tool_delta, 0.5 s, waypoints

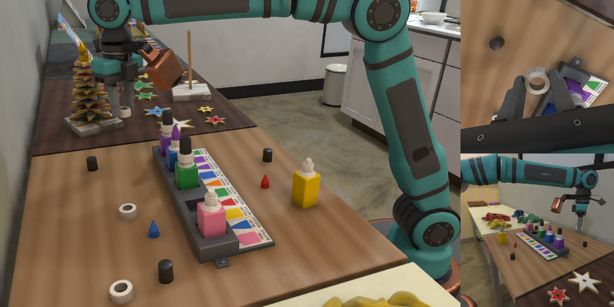R -244 315 863, -1 100 0, 55 0 84, 32. Base. Camera 454, 1 44 90, 100 -2 0

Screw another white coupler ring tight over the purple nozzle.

R368502467500500447491
